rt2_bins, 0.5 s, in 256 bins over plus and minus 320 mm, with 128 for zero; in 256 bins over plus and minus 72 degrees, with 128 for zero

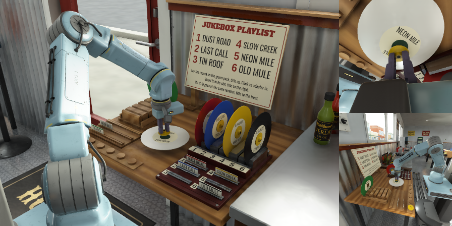R 525 167 65, 0 -1 -100, 93 -37 0, 13. Base. Camera -250 -561 647, 67 60 -44, 65 -76 -3

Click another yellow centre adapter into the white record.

0 130 129 121 128 129 128 232 128 128 128
